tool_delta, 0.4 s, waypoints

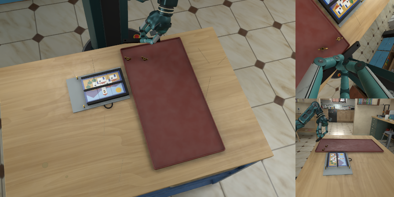R 23 916 718, -57 82 -5, -49 -29 82, 12, tips 0 -11 152, -13 -7 138, -15 9 153. Base. Camera 1028, 5 90 43, 100 -5 0

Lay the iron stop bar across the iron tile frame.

R539522435500500500488t500519489i500500500m525486482 B500500500
